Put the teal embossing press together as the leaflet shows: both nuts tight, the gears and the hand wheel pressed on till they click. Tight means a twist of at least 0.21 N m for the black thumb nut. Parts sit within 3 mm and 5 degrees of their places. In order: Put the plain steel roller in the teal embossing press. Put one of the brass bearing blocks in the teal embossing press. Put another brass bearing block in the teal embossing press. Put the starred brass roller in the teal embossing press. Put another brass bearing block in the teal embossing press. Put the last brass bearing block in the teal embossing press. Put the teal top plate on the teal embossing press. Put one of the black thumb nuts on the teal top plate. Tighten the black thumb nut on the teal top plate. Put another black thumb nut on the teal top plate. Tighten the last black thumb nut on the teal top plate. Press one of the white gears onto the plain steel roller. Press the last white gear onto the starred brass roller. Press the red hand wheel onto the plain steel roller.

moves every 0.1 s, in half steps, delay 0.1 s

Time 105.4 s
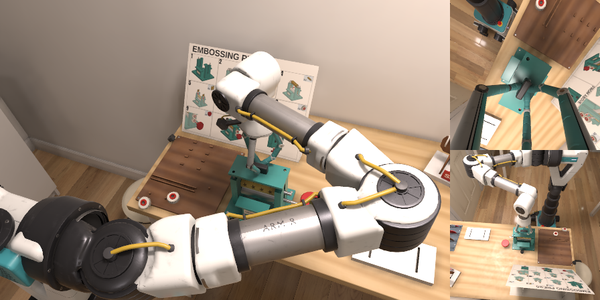C548 R503693404500600500540500592008t500485698i504508696m497508696e545617323

R496510498m532476478
R496510498
R496510498
R498510499i467476478
R498510499t500535484
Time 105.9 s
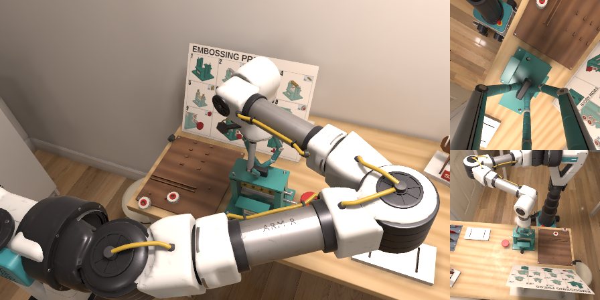C548 R503696404500600500540500592008t500485698i504508696m497508696e545618323

R498510499i467475478m533475478
R496510498
hold
R496496498
hold
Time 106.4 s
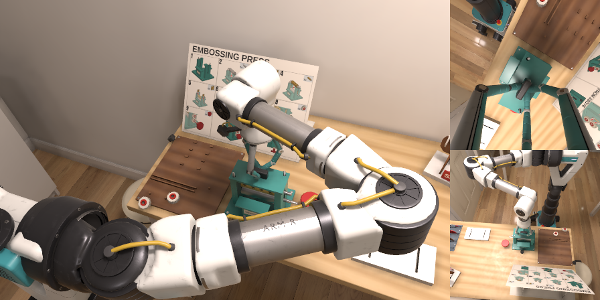C548 R503697404500600500540500592008t500485697i504508696m497508696e545619323

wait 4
R498498499t500531487i472479482m528479482
Rt500513496i488491494m512491494
Rt500499500i500500501m500500501
Rt500499500i501500500m499500500
Rt500499500i501501500m499501500
R496498498t500499499i501501499m499501499
Rt500496500i504502500m496502500
Rt500493501i510502502m490502502
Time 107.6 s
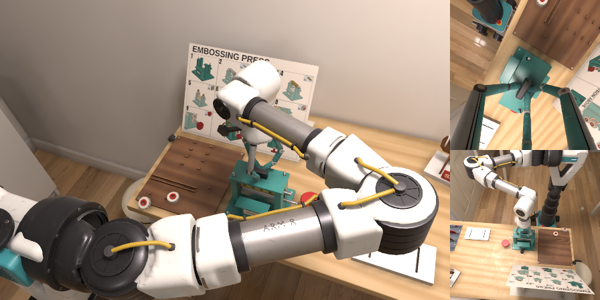C548 R503697404500600500540500592016t500481698i507510696m493510696e545619323

Ri511502503m488502503
Rt500498501i509501502m490501502
Ri505500501
Ri503500501m497500501
hold
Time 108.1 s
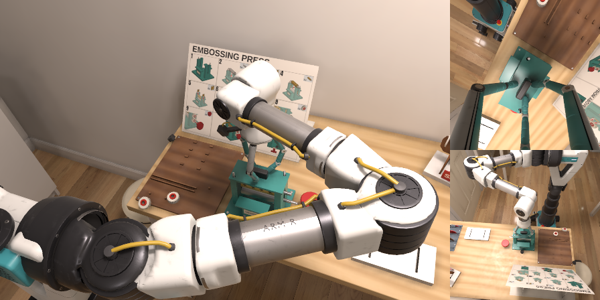C548 R503697404500600500540500592034t500476699i520512700m479512700e545619323

hold
R496476498500498500500t500498500i502501500m499501500
R498454499498494499500
R502434510495482502500
R509434524488466506500
R523462553484452510500
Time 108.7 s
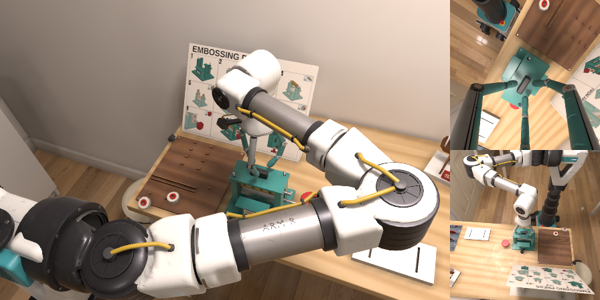C548 R504688405499600497531503595038t500474699i522513700m478513700e544616325

R534502578481440513500
R542550593478430518500e472512611
R543588596476422522500
R537616582478418527500
R526630561482418529500
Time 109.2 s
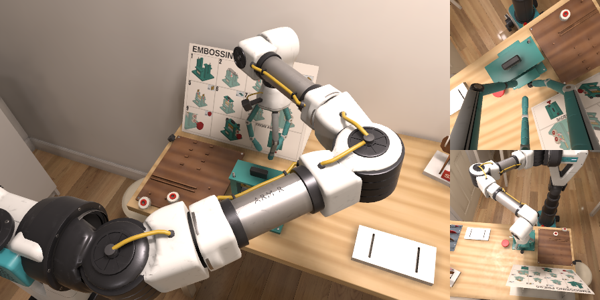C548 R512699422490597478479520596038t500474699i522513700m478513700e538619349

R516626536484428528500
R509612518488440525500e461562568
R503586508494460517500e472546544
R499560502498478510500
R498534499501490503500
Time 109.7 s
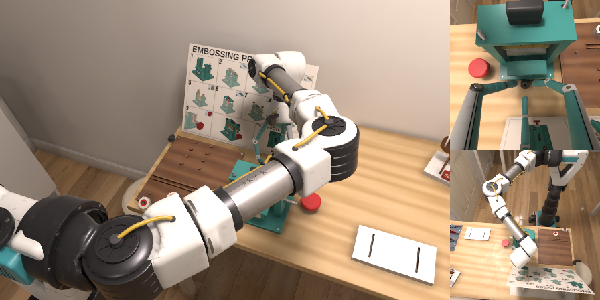C548 R514721427485592464440520577038t500474699i522513700m478513700e530631363

hold
hold
hold
hold
R496510494500502500500
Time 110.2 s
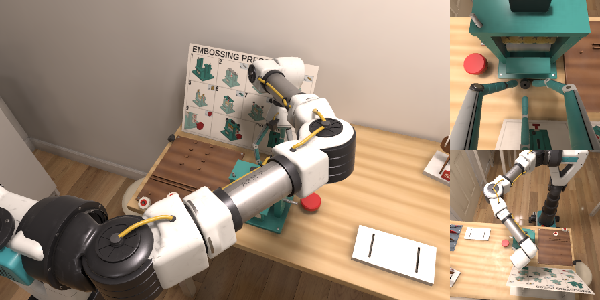C548 R514724427485592464438520576038t500474699i522513700m478513700e530632364

R494522488500506500500
R492530485
R492530485500506500500
R493526488
R494522490
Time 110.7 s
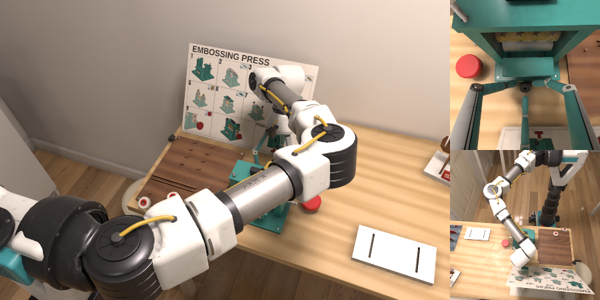C548 R513729424484592464441520578038t500474699i522513700m478513700e531635362

R494514493
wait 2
Rm498501501
hold
Rm497501501
Rt500505500i496497500m502498501
Rt500510500m503498501
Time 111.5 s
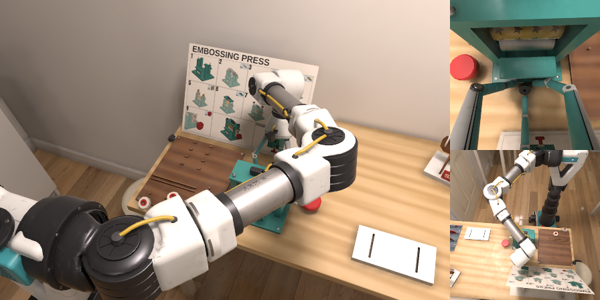C548 R513731424484592465441519579037t500474699i522513700m480512699e531636362

Rt500504501i496497500
Rt500504500i495498500m504498500
Rt500501500i498499500m501499500
Rt500507498i492496497m507496498
Rt500511496i486492495m514492495
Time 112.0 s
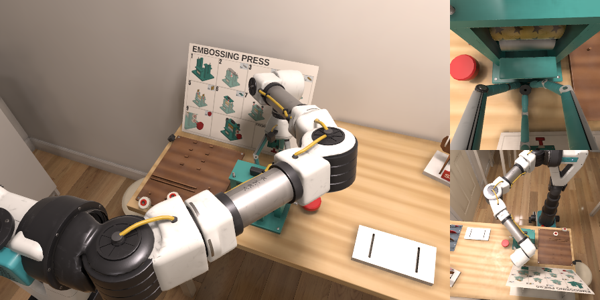C548 R513731424484592465441520579025t500482700i517510700m484509699e531636362

Rt500509497i488493496m512493496
Ri489494496
Rm512493496
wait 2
R502478505
R504458511
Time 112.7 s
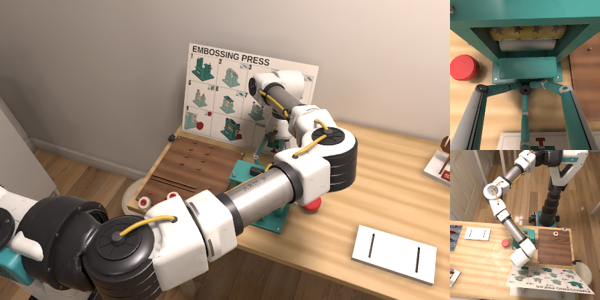C548 R513731424484592465441520578022t500484699i516509699m484509699e531636362

R504422511e502464501
R499398502501494503500e507454494
R498386495508472511500e515450478
R499394488516444518500e519462469
R500408487523416526500e522468459
